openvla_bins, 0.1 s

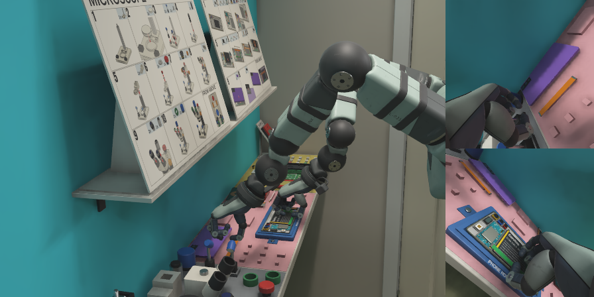R 172 182 1388, -2 95 30, -92 -13 36, 6, tips 15 26 88, 15 53 91, 5 37 62, -8 34 55. L 8 210 1192, -2 98 18, 98 6 -21, 6, tips 15 -26 91, 15 -53 91, 5 -36 62, -8 -34 55. Base. Camera 591, -5 -96 -28

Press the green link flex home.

128 125 127 128 128 128 0 128 132 126 129 125 126 128 128 127 128 128 127 128 128 128 128 128 128 19 128 128 128 128 128 128 128 128 128 128 128 128 128 128 128
